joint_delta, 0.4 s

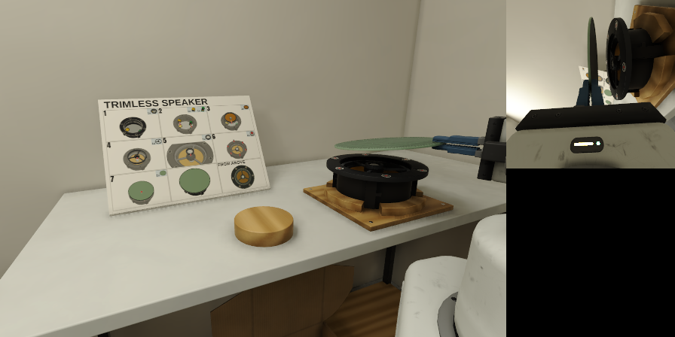R joints 110 39 132 89 90 -81, 138 -429 167, 94 -34 -1, 0 1 -100, 4. Torso joints 495. Camera 174 239 276, 51 -82 -27, -85 -52 -2

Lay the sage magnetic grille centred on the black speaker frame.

R502550490498503460496
